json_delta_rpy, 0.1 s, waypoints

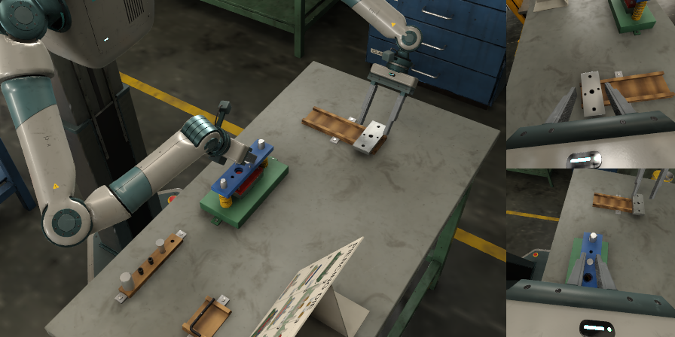R 453 24 120, 3 60 -80, 100 -5 0, 23. L 668 354 61, -3 -64 -77, -100 4 0, 70. Base. Camera 1090 -808 1214, -40 54 -74, 84 55 -6

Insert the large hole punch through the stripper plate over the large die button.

{"right": {"position": {"x": -12.1, "y": -46.6, "z": 29.6}, "rotation": {"roll": 0.4, "pitch": 0.0, "yaw": -6.0}, "grip": 0.20}, "left": {"position": {"x": -0.5, "y": -0.2, "z": 0.0}, "rotation": {"roll": 0.0, "pitch": -0.2, "yaw": 0.1}}, "base": {"forward": -0.1, "left": -0.5, "turn_left": 0.0}}
